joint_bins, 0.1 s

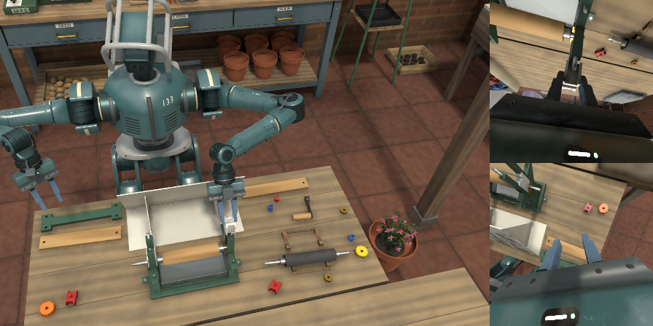R joints 118 88 -93 125 -78 85 11, 383 -327 314, 37 21 -91, 49 -87 -1, 40. L joints 109 49 -104 117 -109 73 71, 511 186 255, 54 0 -84, 1 100 0, 29. Torso joints 408. Base. Camera 1301 -16 1372, -66 20 -73, 24 97 5

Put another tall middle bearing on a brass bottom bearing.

128 128 128 128 128 128 128 92 127 128 127 128 126 127 129 2 128 128 128 128
